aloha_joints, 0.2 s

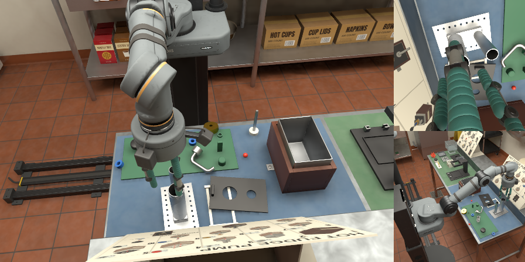R joints 20 -21 55 39 -32 104 25, 698 -42 973, 0 1 -100, -83 -56 -1, 58. Torso joints 735. Base. Camera 1080 11 1571, -66 3 -75, 8 100 -3
[0.345, -0.373, 0.953, 0.688, -0.564, 1.807, 0.434, 0.45, 0.735, 0.000, 0.000, 0.000]

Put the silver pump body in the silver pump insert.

[0.344, -0.373, 0.953, 0.688, -0.564, 1.808, 0.433, 0.45, 0.735, 0.000, 0.001, 0.001]
